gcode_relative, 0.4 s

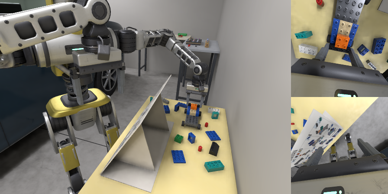R 340 -35 321, 0 0 -100, 0 -100 0, 110. L 249 541 62, 0 0 -100, -82 -58 0, 62. Base. Camera 751 -198 532, -71 54 -45, 60 80 3

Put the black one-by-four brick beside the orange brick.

T2 G91 G1 X0.4 Y0.2 Z-15.1 A0.0 B0.0 C0.0 S50.4
